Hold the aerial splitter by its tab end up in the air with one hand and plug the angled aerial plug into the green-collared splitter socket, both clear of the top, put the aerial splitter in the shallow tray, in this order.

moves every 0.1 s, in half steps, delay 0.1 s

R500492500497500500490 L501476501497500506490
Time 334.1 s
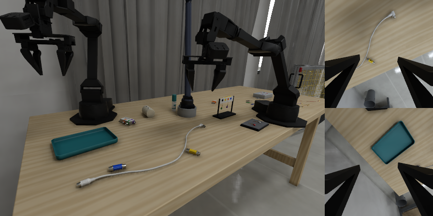C517 R418515375500600501600500503066 L536527387501600501600499502066

R510496513496498498500 L504472513497504506500
R525502535493494498500 L508468531498512504500
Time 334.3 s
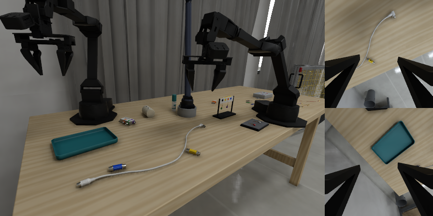C517 R418515375500600501600500503061 L536528387501600501600499502061

R544514563493486498500 L513468554500524506500
R562522588490478498500 L517466573501536504500
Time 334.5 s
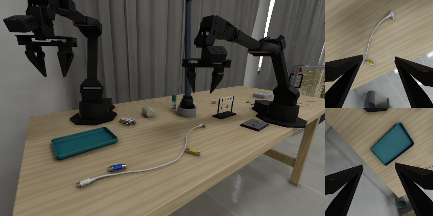C517 R420517377500600501600500504056 L536530389504600502600496500056

R574536604492468497500 L521476580506548503500
R582550615492460497500 L522494584507556499500
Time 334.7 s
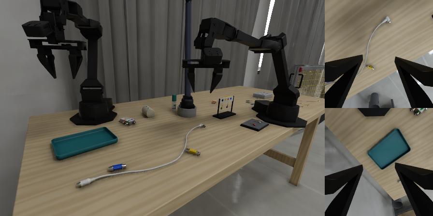C517 R424519383500600500600500509056 L537530394505600503599495490056

R586562619493452496500 L521508580510562499500
R589568622493444496500 L518518574511564497500
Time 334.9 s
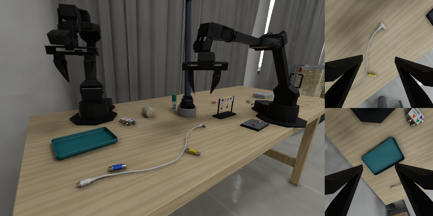C517 R431523392501600500598500520056 L539533400509599505596493475056

R586574619493438496500 L517536567516564496500
R584580616492432497500 L516558563519564493500
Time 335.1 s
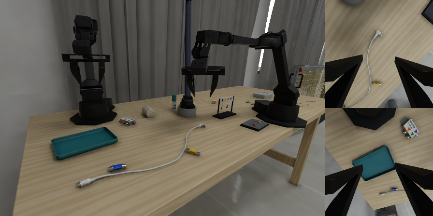C517 R437529401501600499594499533056 L540538405513599508590492458056

R581592611493428498500 L514572558521564493500
R575608605496426501500 L513578554521562493500
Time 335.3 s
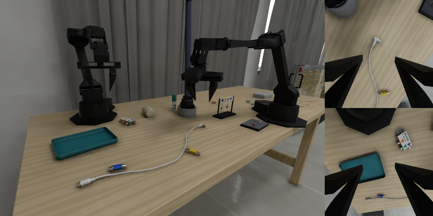C517 R444536410502600498587499549056 L542543410517598511581492442056

R566616595497428503500 L512586547521556493500
R556620582497434503500 L510588537520548495500
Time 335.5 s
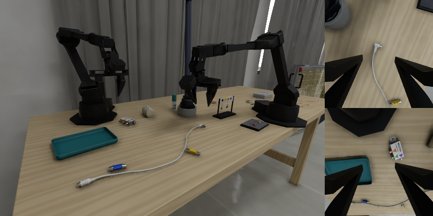C517 R449544417502600497576500565056 L543549413521597513570495429056

R541616563497448503500 L508580528516536496500
R527606543497464503500 L504572518
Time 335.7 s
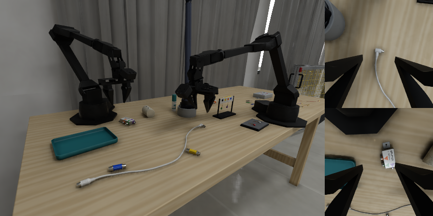C517 R454553423502600497564501577056 L544556416525596515560497420056

R515580524 L501554513
R507550513
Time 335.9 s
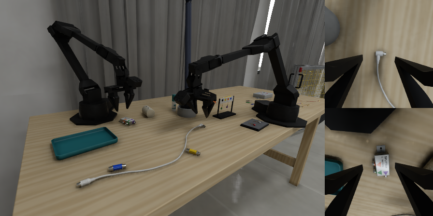C517 R456561427502600496556502583056 L544562417526595516555499417056

L498514504501502501500
hold
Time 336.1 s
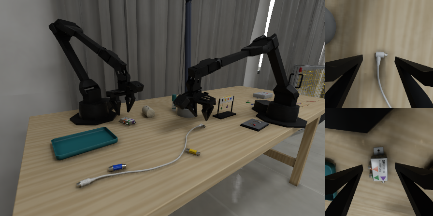C517 R456564428502600496555502584056 L544565418527595516555499417056

L497498503501502501471
R500510500501500501500 L493500498500500503500
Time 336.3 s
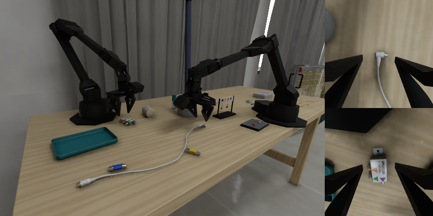C517 R456565428502600496554502584056 L544565418527595517555499416056

R500518500504502504500 L485506490500500506500
R500530500506502506500 L483518488
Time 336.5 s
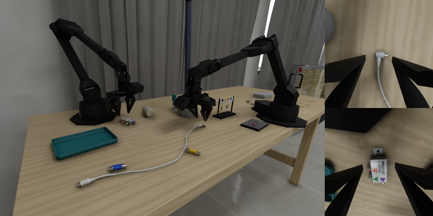C517 R456565428502600496554502584056 L544566418527595517555499416042

R499538499506502506500 L488534487501502504500
R499542499 L492542491
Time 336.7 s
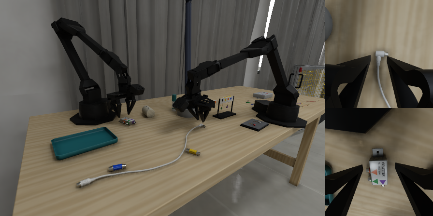C517 R457567428500600498555502584056 L543568417527595517555500416027

R499540499 L494544494
R499532499501502501500 L496534496
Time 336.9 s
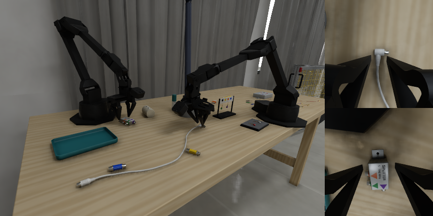C517 R456570428499600499555502584056 L543571417526595517554500416027

hold
hold
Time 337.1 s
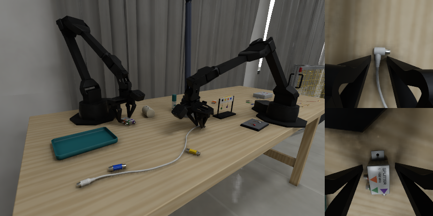C517 R456573428499600499555502583056 L543574416526595517554500416027

hold
L499510499
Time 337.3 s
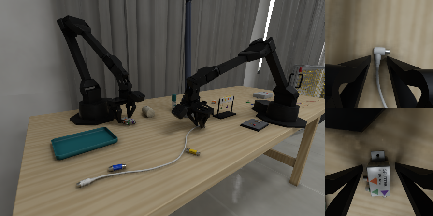C517 R456573427499600499555502583056 L543574416526595517554500416027

L499512501499498501500
L496516504
hold
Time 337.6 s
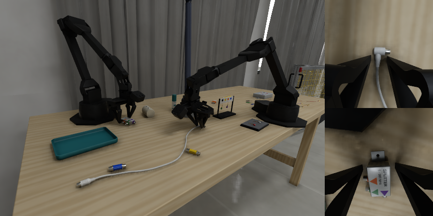C517 R456573427499600499555502583056 L543574416526595517555500416027

L497518506
hold
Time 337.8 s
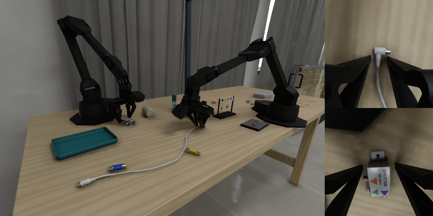C517 R456573427499600499555502583056 L543574416526595517556500417027

L497518506500502500500
hold
hold
L496522507
L496526507501504501500
hold
L497528508
L497528508503504500500
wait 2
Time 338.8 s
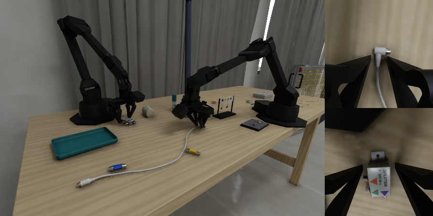C517 R456573427499600499555502583056 L543574417526595517556500417028

R500502500500500500497 L497524508
L497518508
R500502500500500500497 L497512508
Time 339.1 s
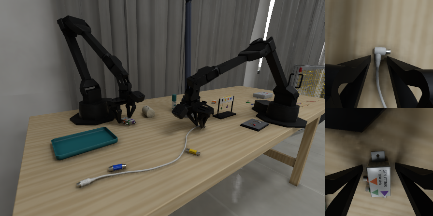C517 R456573427499600499555502583054 L543574417526595517556500417028

L497508508
R499502501500500500497 L497506508
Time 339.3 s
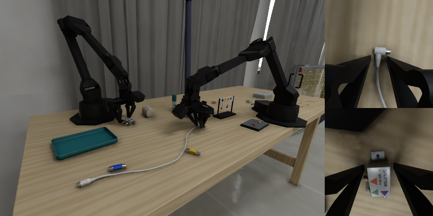C517 R456573427499600499555502583051 L543574417526595517556500417028

hold
R499502501500500500497
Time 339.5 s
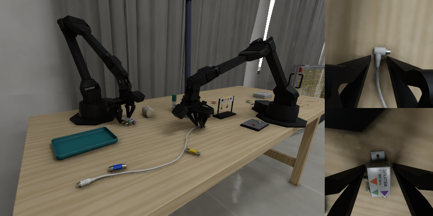C517 R456573427499600499555502583048 L543574417526595517555500417027

R503500500
R519498493497496497497
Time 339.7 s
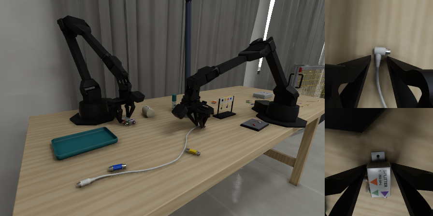C517 R456573428498600499555502583045 L543574416526595517555500416027

R537494484495492491500
R556494477490486484497
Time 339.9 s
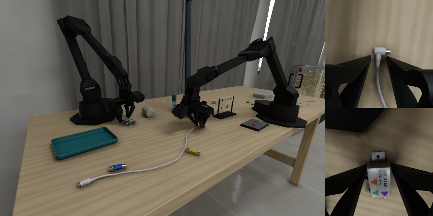C517 R456574428498600499555502583042 L543574416526595517555500416027

R567494475485482476500
R571496473482480470497
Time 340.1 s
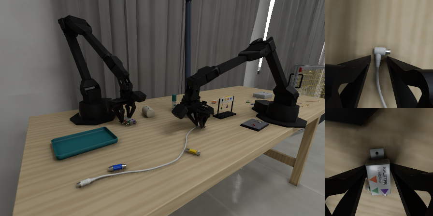C517 R459573426501600497553502585039 L543574416526595517555500416027

R571498473482480467500
R571500473482480467497
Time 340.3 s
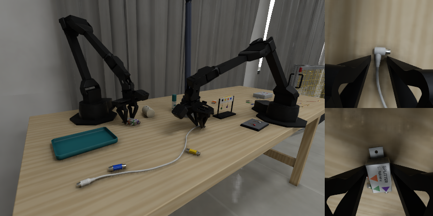C517 R464573424508599493549502587037 L543574416526595517555500416027

R569500473484482466500
R567500475484484466500
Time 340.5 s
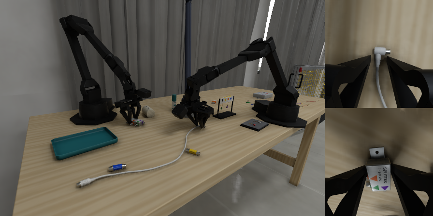C517 R469573422517598489545502589036 L543574416526595517555500416027

R564500477485484467500
R556500480487486471500
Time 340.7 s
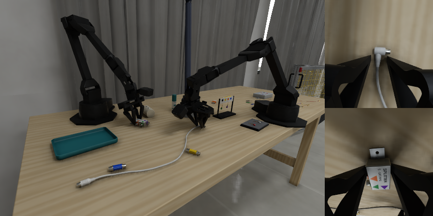C517 R474573421527595486541502591036 L543574416526595517555500416027

R547500486489488477500
R531500489493492484500
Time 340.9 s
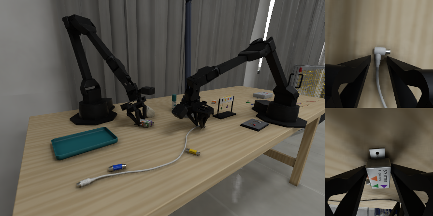C517 R479573419535592484537502593036 L543574416526595517555500416027

hold
hold
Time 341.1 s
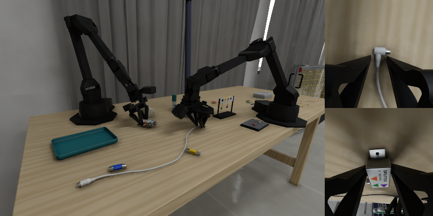C517 R482573418540590483535502594036 L543574416526595517555500416027

hold
R501506499
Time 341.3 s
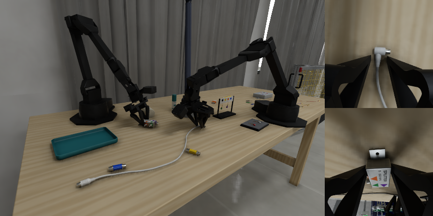C517 R483573418542589483534502594036 L543574416526595517555500416027

R501510499
R499510499
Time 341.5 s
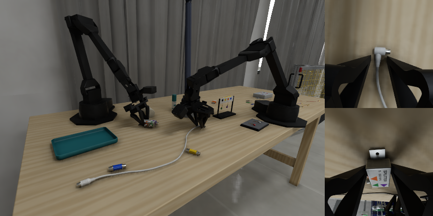C517 R483573418542589483534502594036 L543574416526595517555500416027

R499510499
hold
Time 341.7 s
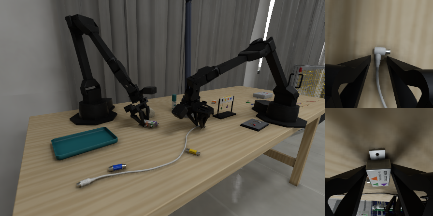C517 R483573418542589483534502594036 L543574416526595517555500416027

hold
hold
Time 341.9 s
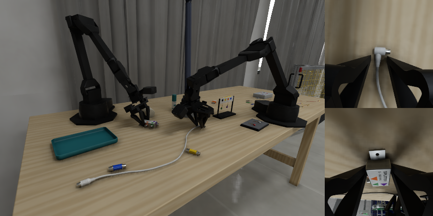C517 R484573418543589483534502594036 L543574416526595517555500416027

R494510500500502503490 L497506508501502499473
R494510500500502503490
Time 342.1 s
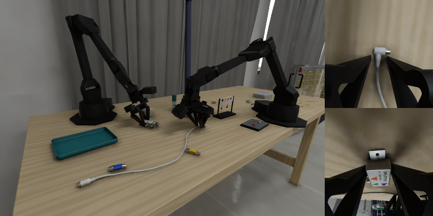C517 R484573418543589483534502594036 L543574416526595517555500416027

R494510500500500503490
hold
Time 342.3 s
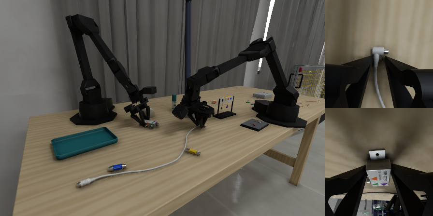C517 R484573417543588482535502593036 L543574415527595516555499416016

hold
hold
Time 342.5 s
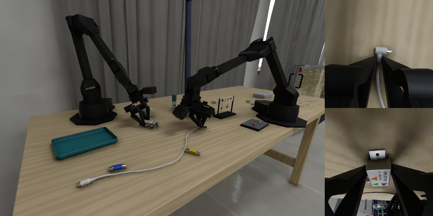C517 R484573417543588482535502594035 L544574415527595516555499417008

L490506518
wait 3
R496506501 L490500518503502503500
R503488500500500500500 L494462514501500507500
